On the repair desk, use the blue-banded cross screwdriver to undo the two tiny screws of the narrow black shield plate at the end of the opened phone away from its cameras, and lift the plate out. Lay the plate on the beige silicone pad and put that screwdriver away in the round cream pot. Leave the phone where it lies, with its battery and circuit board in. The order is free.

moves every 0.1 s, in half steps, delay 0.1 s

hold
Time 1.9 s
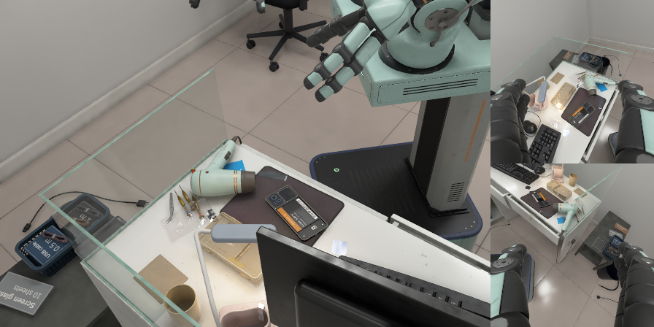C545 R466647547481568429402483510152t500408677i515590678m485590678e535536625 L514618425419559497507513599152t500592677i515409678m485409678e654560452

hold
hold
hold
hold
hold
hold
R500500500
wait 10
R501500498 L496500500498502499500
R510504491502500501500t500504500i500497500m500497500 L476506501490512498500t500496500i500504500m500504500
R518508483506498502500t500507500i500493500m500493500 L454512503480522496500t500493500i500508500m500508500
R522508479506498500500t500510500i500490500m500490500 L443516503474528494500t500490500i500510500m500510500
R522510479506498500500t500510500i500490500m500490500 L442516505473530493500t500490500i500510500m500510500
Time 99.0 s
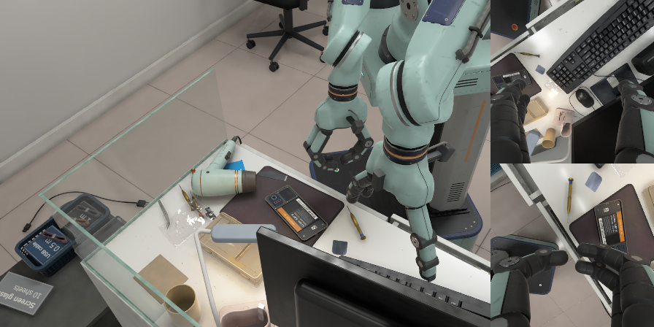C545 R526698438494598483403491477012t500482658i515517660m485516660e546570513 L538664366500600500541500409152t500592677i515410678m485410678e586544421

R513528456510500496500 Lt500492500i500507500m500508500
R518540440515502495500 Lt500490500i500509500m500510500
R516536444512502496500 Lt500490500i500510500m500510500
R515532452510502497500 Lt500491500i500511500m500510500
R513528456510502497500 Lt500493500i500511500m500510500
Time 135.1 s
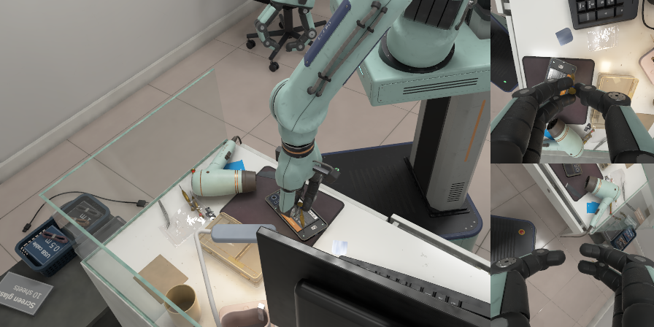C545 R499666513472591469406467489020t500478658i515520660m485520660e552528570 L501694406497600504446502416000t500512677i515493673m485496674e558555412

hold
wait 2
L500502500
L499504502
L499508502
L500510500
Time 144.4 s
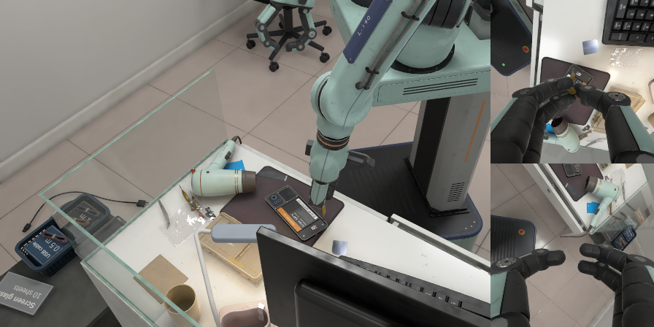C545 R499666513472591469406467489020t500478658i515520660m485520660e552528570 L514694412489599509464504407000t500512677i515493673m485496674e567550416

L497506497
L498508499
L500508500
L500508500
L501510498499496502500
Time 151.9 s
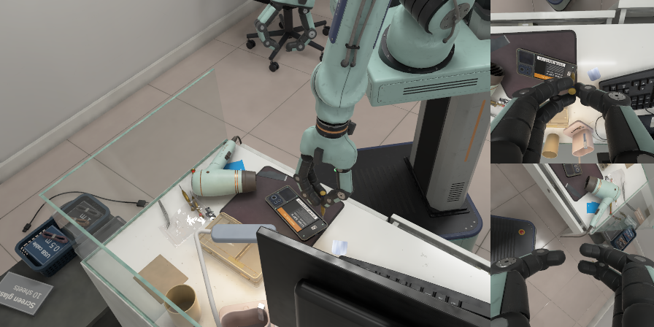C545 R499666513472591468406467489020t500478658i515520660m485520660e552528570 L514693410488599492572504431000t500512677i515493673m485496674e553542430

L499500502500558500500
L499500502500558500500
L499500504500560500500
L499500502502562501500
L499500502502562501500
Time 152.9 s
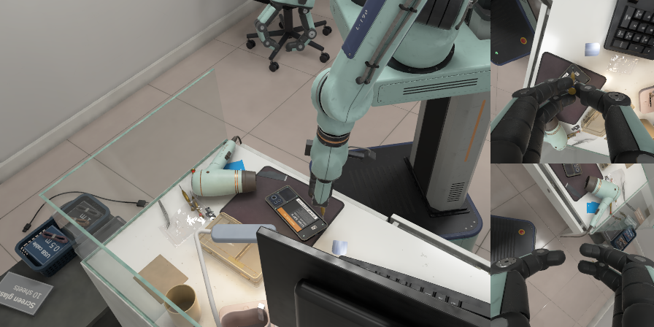C545 R499666513472591468406467489020t500478658i515520660m485520660e552528570 L513693411488599507473504404000t500512677i515493673m485496674e565547418

L500504500
hold
L500502500
hold
hold
L502504501
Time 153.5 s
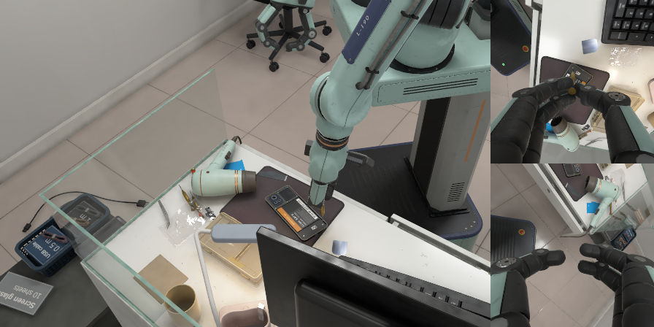C545 R499666512472591469406467489020t500478658i515520660m485520660e552528570 L513694411489599509464504407000t500512677i515493673m485496674e566549416

L502508501
L502510501
L500510500
L499510502
L499508502
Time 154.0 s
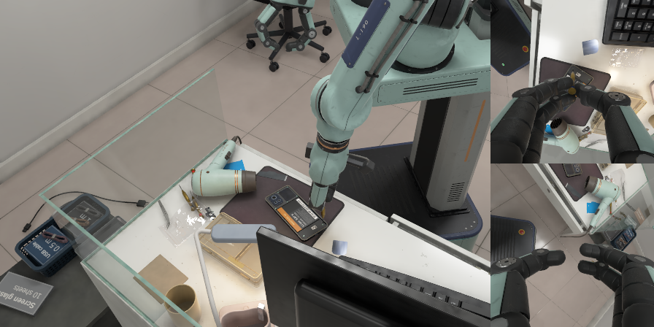C545 R499666513472591469406467489020t500478658i515520660m485520660e552528570 L513696411489599509464504407000t500512677i515493673m485496674e565550415

hold
hold
hold
L501504498500496500500
L501504498500472500500
L501504498500446500500
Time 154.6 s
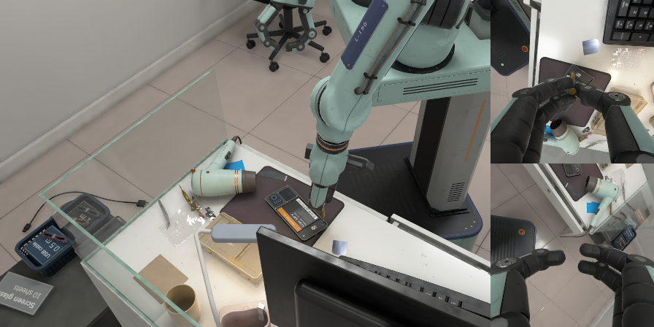C545 R499666513472591469406467489020t500478658i515520660m485520660e552528570 L513696411488599508467504406000t500512677i515493673m485496674e564550416

L501504498500432500500
L501504498500432500500
L501504498500436500500
L501504496500440500500
L501504496500440500500
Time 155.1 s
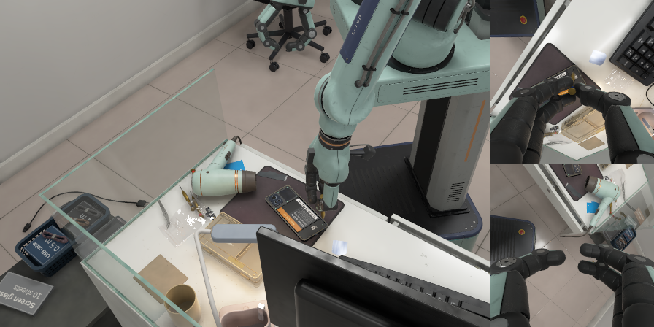C545 R499666513472591469406467489020t500478658i515520660m485520660e552528570 L513696411486599502518504402000t500512677i515493673m485496674e559547420

L501504496498442499500
L501504498498442499500
L501504498500442500500
L503504497500442500500
L503504497500440500500
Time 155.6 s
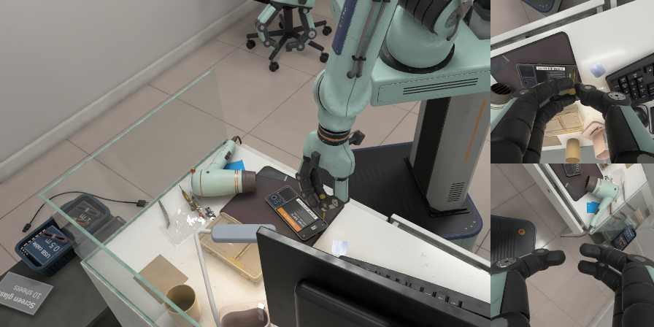C545 R499666513472591469406467490020t500478658i515520660m485520660e552528570 L513696410487599494568504427000t500512677i515493673m485496674e549544430

L503504499500432500500
L503504499499426497500
L503504497499422497500
L503504497500406500500
L504504500500388500500
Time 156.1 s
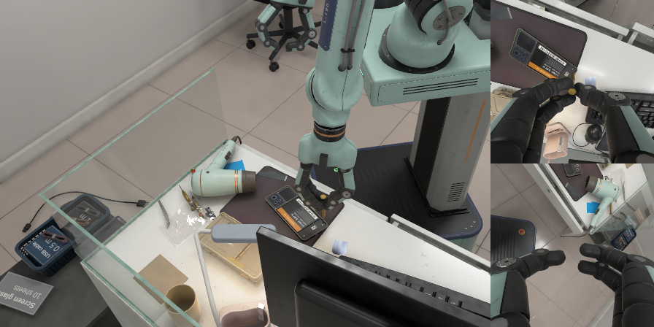C545 R499666513472591469406467489020t500478658i515520660m485520660e552528570 L514696409493599488597504475000t500512677i515493673m485496674e540543438

L506504502498380499500
L506504502498380499500
L504504501498380499500
L503504503501380498500
L502504505501378498500
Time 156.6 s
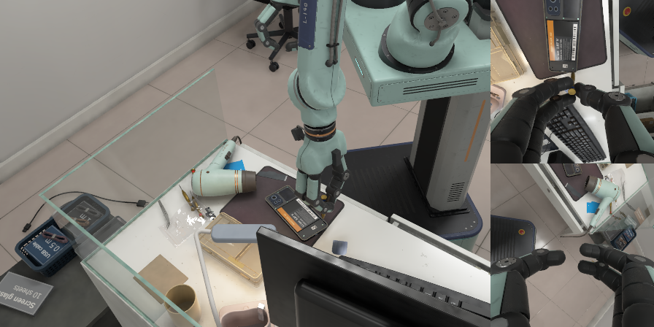C545 R499666513472591469406467490020t500478658i515520660m485520660e552528570 L516696409507599487571504570000t500512677i515493673m485496674e528546448

L500504506500378500500
L500504506500380500500
L500504506500380500500
L496504505500380500500
L496504505500380500500
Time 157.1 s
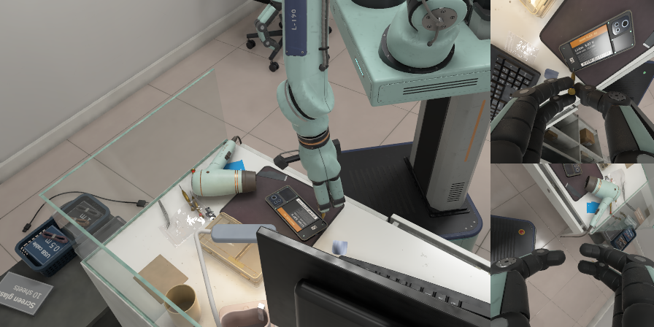C545 R499666513472591469406467489020t500478658i515520660m485520660e552528570 L517696411514599502461504592000t500512677i515493673m485496674e516552455

L494504504500380500500
L495504502500378500500
L495504502500378500500
L496504500500380500500
L494504500500380500500
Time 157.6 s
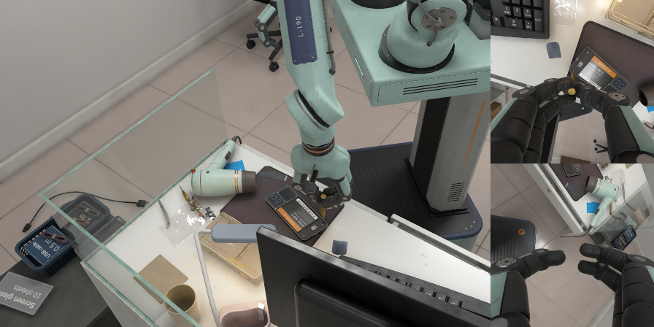C545 R499666513472591469406467489020t500478658i515520660m485520660e552528570 L515696412506599512402504519000t500512677i515493673m485496674e510557458

L494504498500380500500
L495504496500380500500
L495504496500380500500
L497504497499382502500
L498504495499390502500
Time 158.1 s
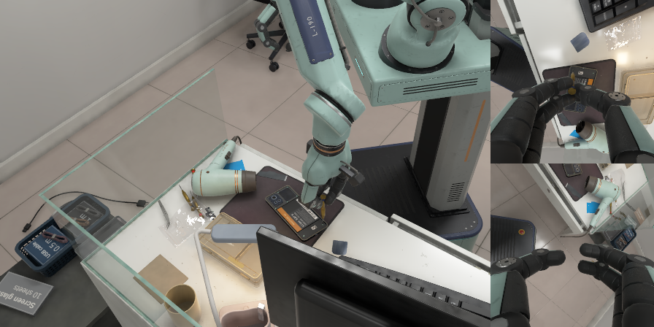C545 R499666513472591469406467489020t500478658i515520660m485520660e552528570 L514696412492599511437504423000t500512677i515493673m485496674e503564463

L497504497502430501500
L499502497502472501500
L500490500
L500478500500508500500
L501478503500546500500
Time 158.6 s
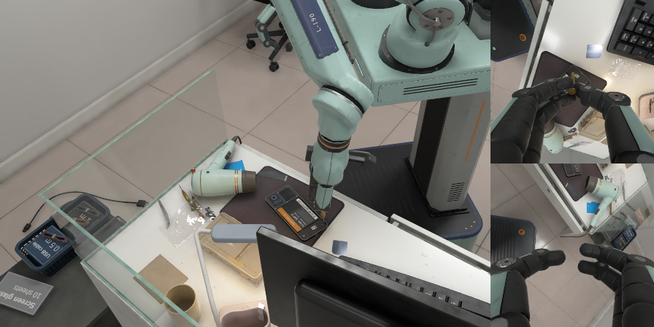C545 R499666512472591469406467489020t500478658i515520660m485520660e552528570 L513695411487599506484504401000t500512677i515493673m485496674e500566469

L500490504500588500500
L500500504500610500500
L503500503500616500500
L505498504500618500500
L506498502500620500500
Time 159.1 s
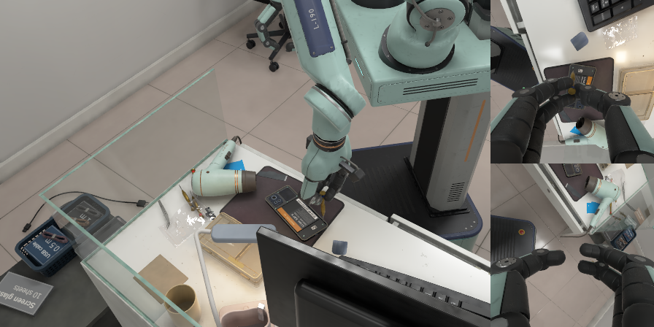C545 R499666512472591469406467489020t500478658i515520660m485520660e552528570 L514693412495599513422504438000t500512677i515493673m485496674e507559462

L504500501500620500500
L504500500500618500500
L504500500500618500500
L505500498500618500500
L503500497500618500500
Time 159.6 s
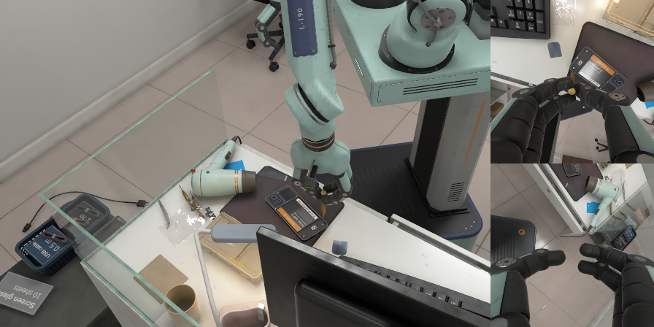C545 R499666513472591468406467489020t500478658i515520660m485520660e552528570 L516693412509599511409504541000t500512677i515493673m485496674e515553457

L503498497500618500500
L503498497500618500500
L501500496500616500500
L501500496500616500500
L500500496500618500500
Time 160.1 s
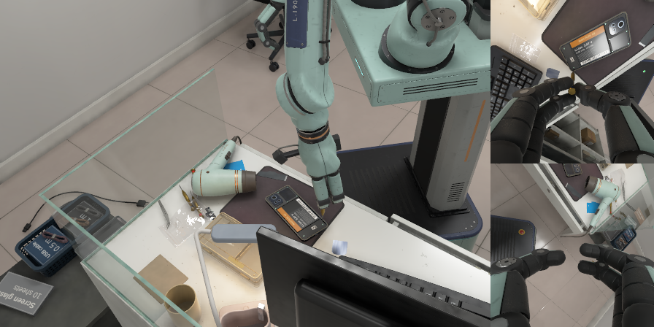C545 R499666513472591469406467489020t500478658i515520660m485520660e552528570 L516693411514599497493504600000t500512677i515493673m485496674e523547453

L500500496500618500500
L498500495500618500500
L497500497500618500500
L494498498500618500500
L494498498499614502500
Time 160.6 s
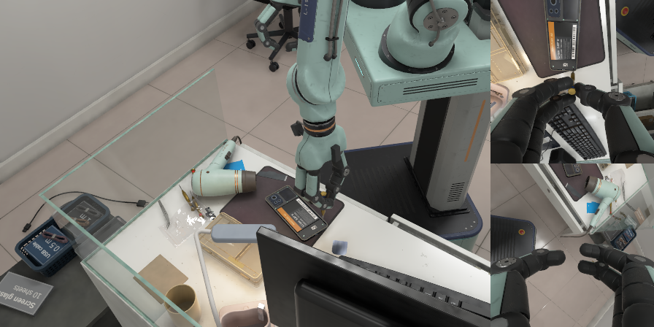C545 R499666513472591468406467489020t500478658i515520660m485520660e552528570 L516693409504599487585503552000t500512677i515493673m485496674e533543447

L496500499499612502500
L496500500500596500500
L497498501500578500500
L497498501500568500500
L497500501500564500500
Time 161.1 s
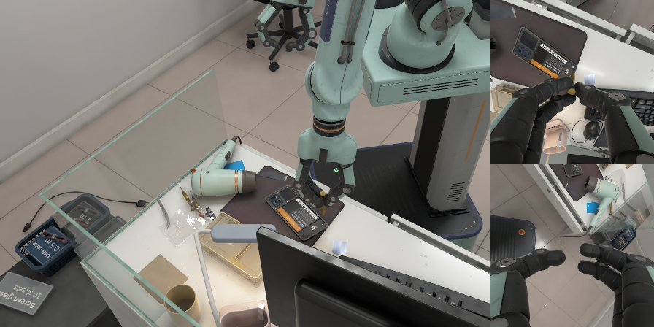C545 R499666512472591468406467489020t500478658i515520660m485520660e552528570 L514693409492599488593504463000t500512677i515493673m485496674e545541437

L497500501500560500500
L499500502502558501500
L499500502502558501500
L499500502500558500500
L499500504500560500500
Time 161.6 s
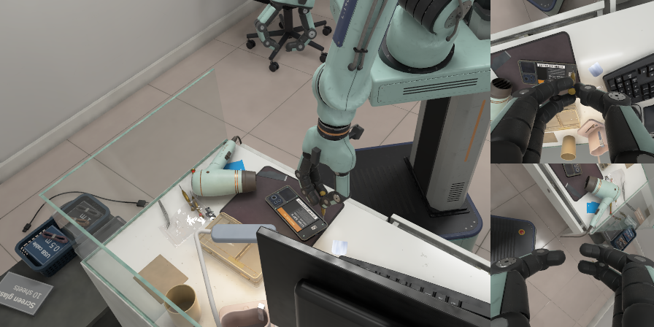C545 R499666513472591468406467489020t500478658i515520660m485520660e552528570 L514693410487599495560504420000t500512677i515493673m485496674e555543428

L499500504500560500500
L499500502502560501500
L499500504502562501500
L500500504500566500500
L500500504500568500500
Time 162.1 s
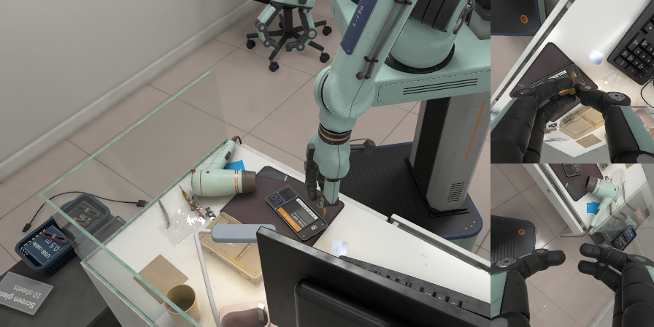C545 R499666512472591468406467489020t500478658i515520660m485520660e552528570 L513693411486599503503504400000t500512677i515493673m485496674e563546421

L500500504500568500500
L499502502502548501500
hold
L500502500
L502502501
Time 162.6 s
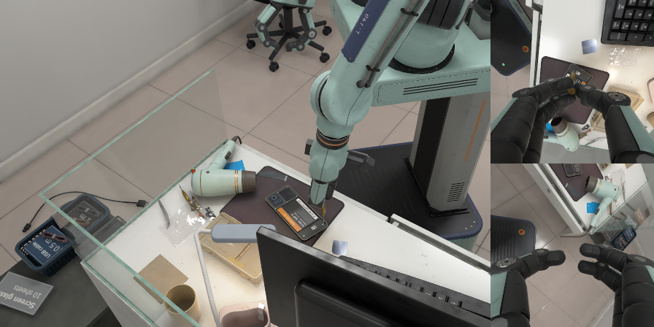C545 R499666512472591469406467489020t500478658i515520660m485520660e552528570 L513693411489599509463504407000t500512677i515493673m485496674e565548417

L502502501
L500502500
hold
hold
L499502502
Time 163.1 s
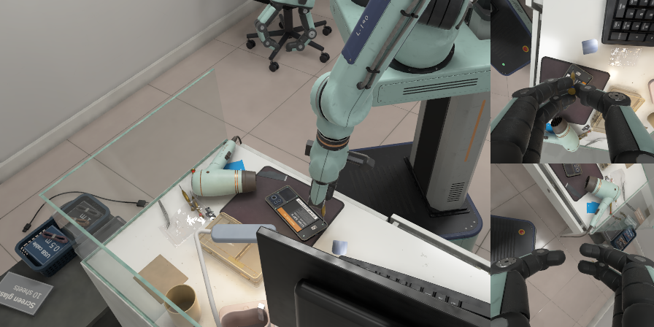C545 R499666513472591469406467489020t500478658i515520660m485520660e552528570 L513694411489599509464504407000t500512677i515493673m485496674e565549417

L497506503
L497508501
L498508499
L500508500
L501508503
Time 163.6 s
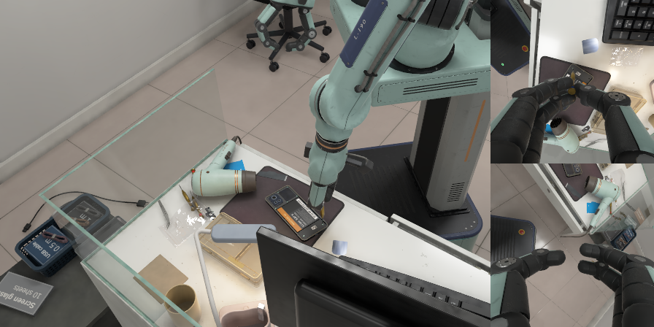C545 R499666513472591469406467489020t500478658i515520660m485520660e552528570 L513696411489599509464504407000t500512677i515493673m485496674e564550416

hold
L500502500
hold
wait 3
L500502500500496500500
L501502498500470500500
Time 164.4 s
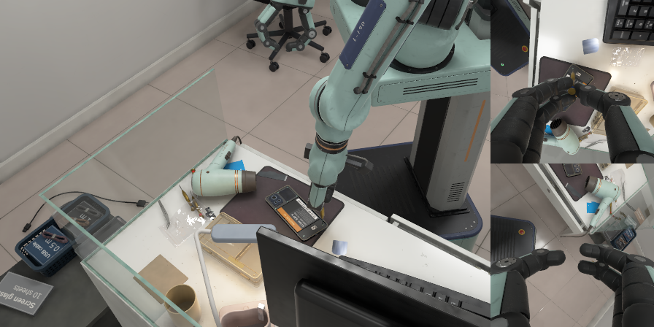C545 R499666513472591469406467489020t500478658i515520660m485520660e552528570 L513696411489599509464504407000t500512677i515493673m485496674e563550416

L501502498500444500500
L499502497500430500500
L499502497500430500500
L501502498500434500500
L501502496498438499500
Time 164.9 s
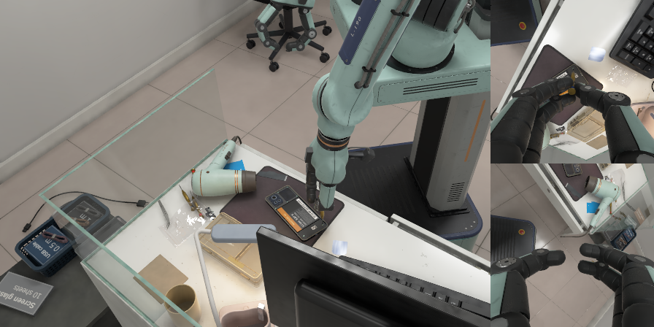C545 R499666513472591469406467489020t500478658i515520660m485520660e552528570 L513696411486599503508504400000t500512677i515493673m485496674e559548420

L501502496498438499500
L501502498500438500500
L501502496500440500500
L501502496500440500500
L501502496500438500500
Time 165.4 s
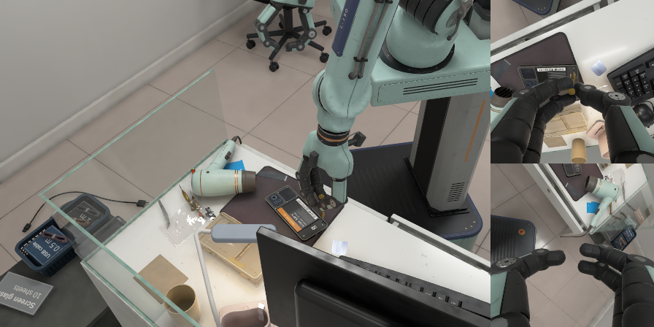C545 R499666513472591469406467489020t500478658i515520660m485520660e552528570 L513696410486599495559504419000t500511677i515493673m485496674e551545428

L501502496500432500500
L503502499498426499500
L503502499498420499500
L504502500501408498500
L505504498501392498500
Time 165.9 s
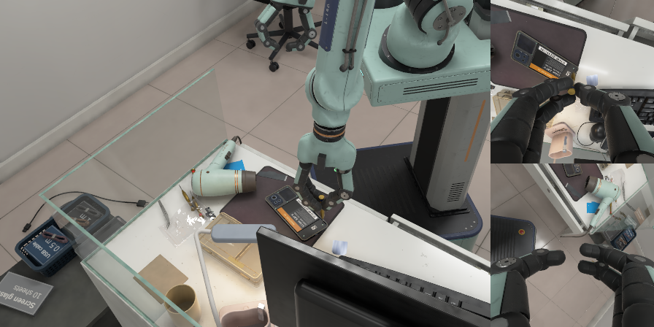C545 R499666513472591469406467489020t500478658i515520660m485520660e552528570 L514696409492599488595504470000t500511677i515493673m485496674e540543438

L504502500500382500500
L504502501498378499500e437514554
L506502502498378499500
L503502503498378499500
L503502503500378500500
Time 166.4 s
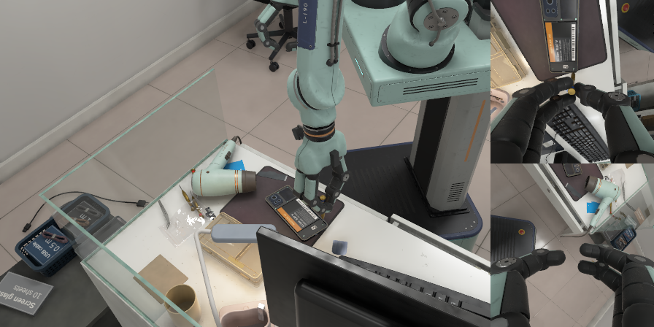C545 R499666513472591469406467490020t500478658i515520660m485520660e552528570 L516696409506599487575504566000t500511677i515493673m485496674e527546450

L502502505500378500500
L500502506500378500500
L500502506500378500500
L498502506500378500500
L498502506500378500500e458536520
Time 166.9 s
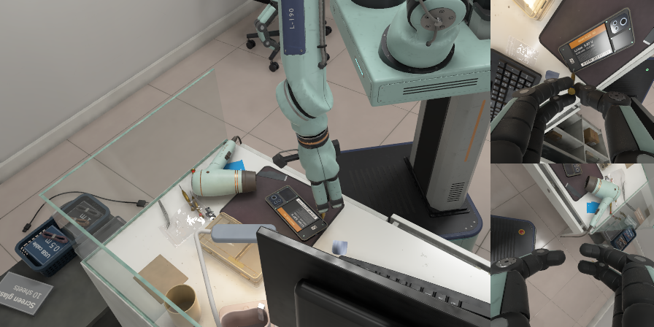C545 R499666513472591469406467490020t500478658i515520660m485520660e552528570 L516696411514599501465504594000t500511677i515493673m485496674e513554458

L494502504500378500500
L494502504500378500500
L495502502500378500500
L496502500500378500500
L494504500500378500500
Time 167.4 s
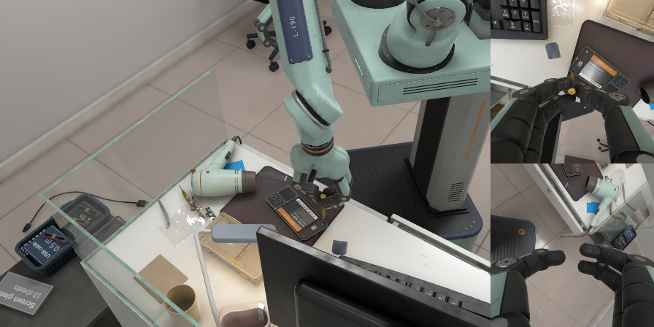C545 R499666513472591469406467489020t500478658i515520660m485520660e552528570 L515696412506599513401504512000t500511677i515493673m485496674e504562463

L494504500499378502500
L494502498499378502500
L494502498500378500500
L495502496500382500500
L495502496500390500500
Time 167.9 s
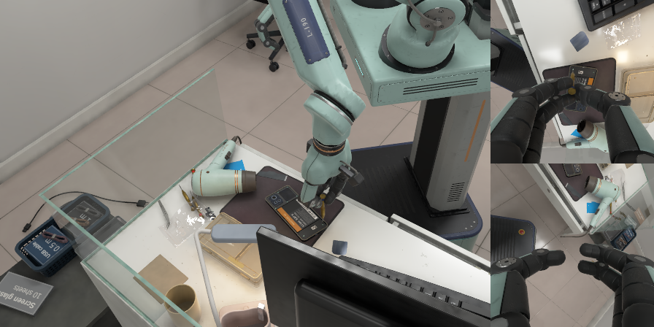C545 R499666513472591469406467489020t500478658i515520660m485520660e552528570 L513696412491599511444504417000t500511677i515493673m485496674e497571470

L498502495499412502500
L499502497499452502500
L498496499
L500484500
L500476500500520500500
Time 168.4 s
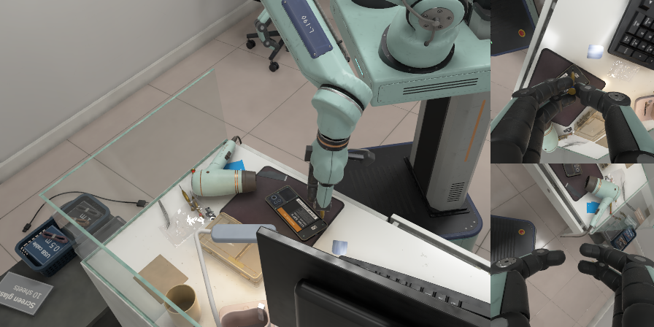C545 R499666512472591469406467489020t500478658i515520660m485520660e552528570 L513696411487599505491504400000t500511677i515493673m485496674e494574474

L501484503500562500500
L502496505500596500500
L503500503502612501500
L505500504500618500500e531466467
L503498503500620500500
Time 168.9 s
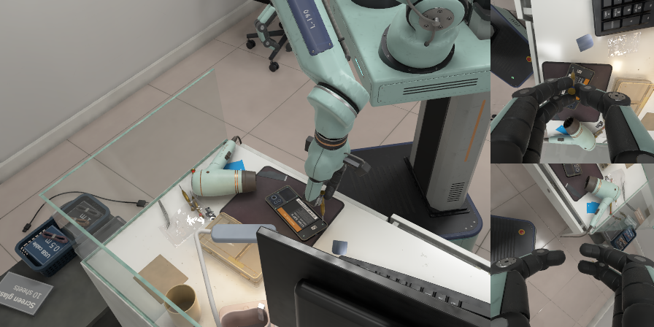C545 R499666512472591469406467489020t500478658i515520660m485520660e552528570 L513693412493599513428504430000t500511677i515493673m485496674e502564466

L506500502500620500500
L506498500500620500500
L505500498500620500500
L503498499500620500500
L505500498498620499500
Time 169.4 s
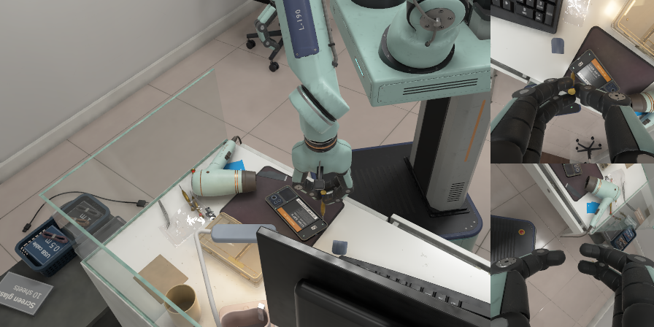C545 R499666512472591469406467489020t500478658i515520660m485520660e552528570 L515693412506599513402503522000t500511677i515493673m485496674e508557462

L503500497498620499500
L503500497500618500500
L502498494500618500500
L502498494500618500500
L500500496500620500500
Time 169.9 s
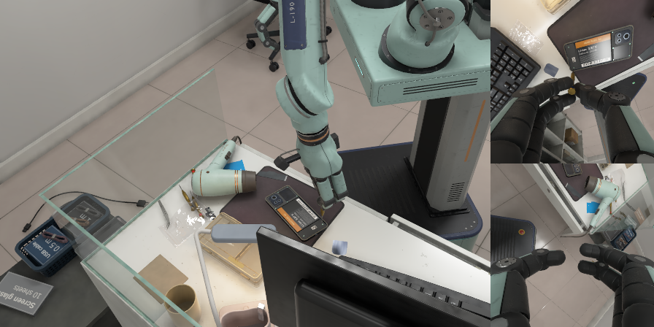C545 R499666513472591469406467489020t500478658i515520660m485520660e552528570 L516693411514599500474504597000t500511677i515493673m485496674e518550458

L498500495500620500500
L498500495500618500500
L497498497500618500500
L496500499500620500500
L494500498500620500500
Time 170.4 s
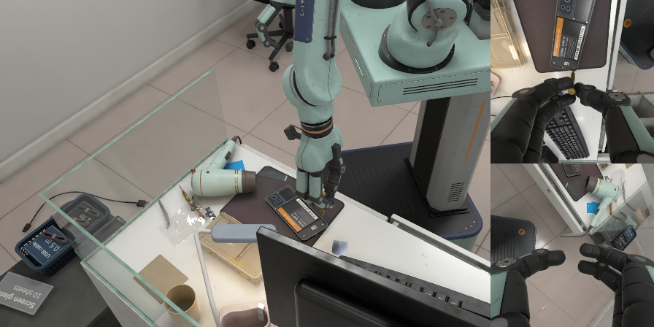C545 R499666512472591469406467489020t500478658i515520660m485520660e552528570 L516693409507599488574503567000t500511677i515493673m485496674e529544451

L494500498500618500500
L496498500499612502500
L495498502499596502500
L497498503500580500500
L497500501500572500500
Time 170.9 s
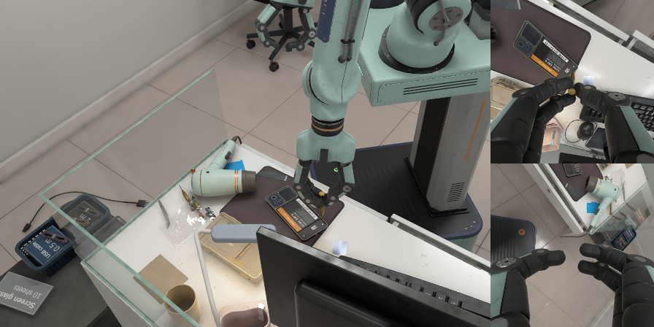C545 R499666513472591468406467489020t500478658i515520660m485520660e552528570 L514693409492599488593504465000t500511677i515493673m485496674e544541438

L497500501500566500500
L499500502502562501500
L499498504502560501500
L499498504500562500500
L499500504500562500500
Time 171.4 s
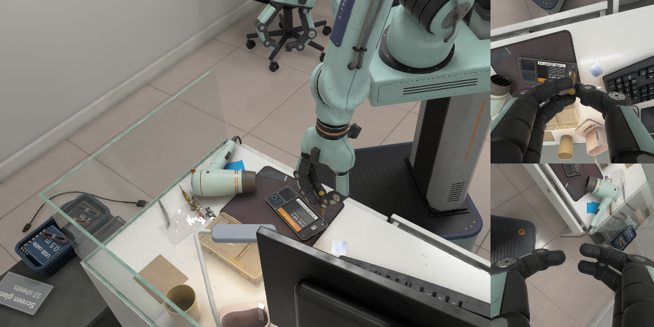C545 R499666513472591468406467489020t500478658i515520660m485520660e552528570 L513693410487599494563504422000t500511677i515493673m485496674e553542430

L499500504502560501500
L499500502502560501500
L501500503500562500500
L500500504500566500500
L500500504500570500500
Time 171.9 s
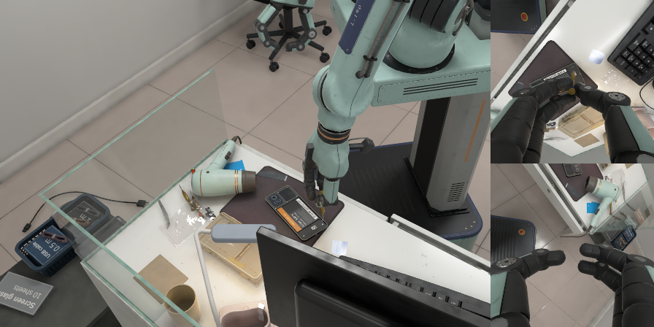C545 R499666512472591468406467489020t500478658i515520660m485520660e552528570 L513693411486599503505503400000t500511677i515493673m485496674e562546422

L501500503500570500500
L501502503502552501500
L499502502502524501500
L499504502
L499504502
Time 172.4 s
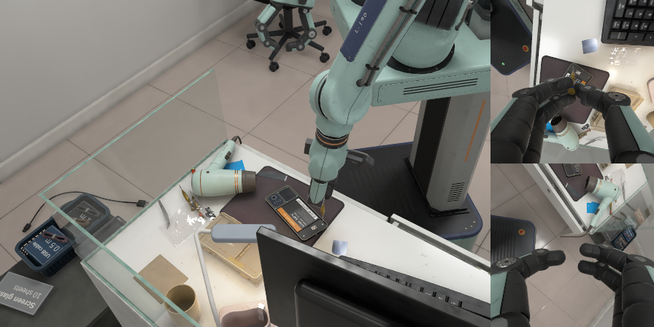C545 R499666512472591469406467489020t500478658i515520660m485520660e552528570 L513693411489599509464504407000t500511677i515493673m485496674e564548418

hold
hold
L502502501
L501506503
L501510503
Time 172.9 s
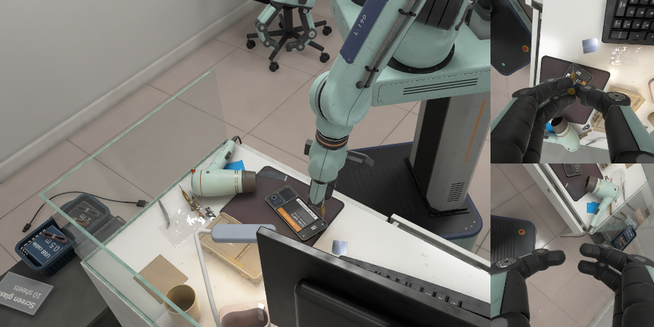C545 R499666513472591469406467489020t500478658i515520660m485520660e552528570 L513694412489599509464504407000t500511677i515493673m485496674e563548418

L499510502
L500508500
L500508500
hold
hold
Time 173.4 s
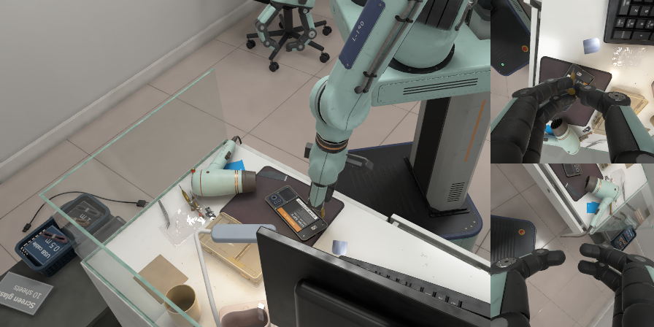C545 R499666513472591469406467489020t500478658i515520660m485520660e552528570 L513696412489599509464504407000t500511677i515493673m485496674e562550417

hold
L500504500
L500504500500494500500
L501504498500470500500
L499504497500442500500
L500504496500426500500
L500504496500426500500
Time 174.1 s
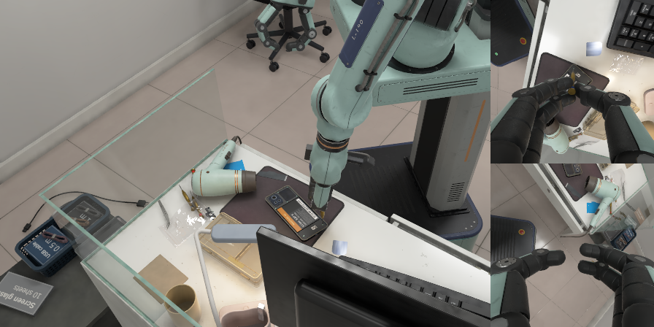C545 R499666513472591469406467489020t500478658i515520660m485520660e552528570 L513696411487599505490504401000t500511677i515493673m485496674e559548420

L501504496500432500500
L500504496500434500500
L501504496500434500500
L501504496498434499500
L501504496498436499500
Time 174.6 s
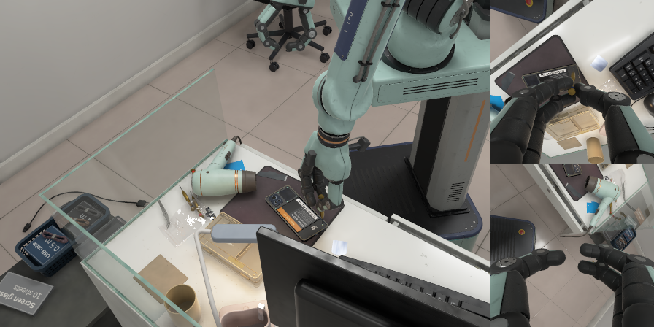C545 R499666513472591469406467489020t500478658i515520660m485520660e552528570 L513696410486599498544505410000t500511677i515493673m485496674e553545425

L501504496500434500500
L504504495500428500500
L506504496501420498500
L505504498499412497500
L505504498498400499500
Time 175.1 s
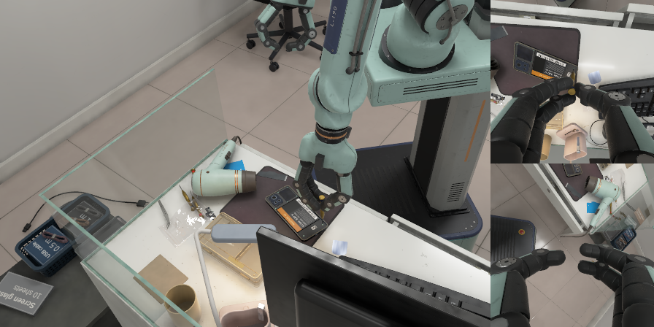C545 R499666513472591469406467489020t500478658i515520660m485520660e552528570 L514696409491599490592504461000t500511677i515493673m485496674e540544437

L507504499498390499500
L509504499500382500500e434512556
L507504503500380500500e434516556
L505504504500374500500e432522557
L504504506499374497500
